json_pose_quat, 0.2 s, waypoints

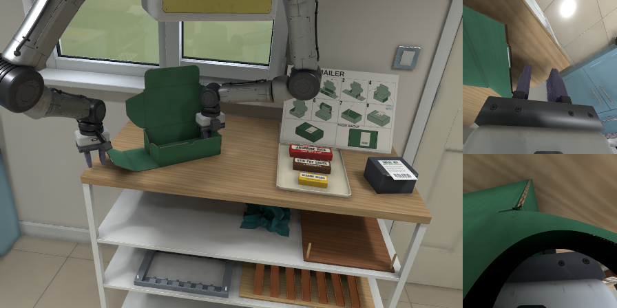R 236 -98 24, 0 0 -100, 16 -99 0, 9. L 166 306 32, 1 0 -100, -17 99 0, 30. Base. Camera -960 308 659, 81 -34 -48, -35 -93 6
{"right": {"position": [0.236, -0.098, 0.024], "rotation": [0.001, 0.997, 0.083, 0.000], "gripper": 0.009}, "left": {"position": [0.166, 0.306, 0.032], "rotation": [0.003, -0.084, 0.996, 0.000], "gripper": 0.030}, "base": [0.000, 0.000, 0.000]}

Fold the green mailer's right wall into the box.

{"right": {"position": [0.235, -0.102, 0.015], "gripper": 0.001}, "left": {"position": [0.169, 0.293, 0.033], "rotation": [0.003, -0.084, 0.996, -0.037]}}
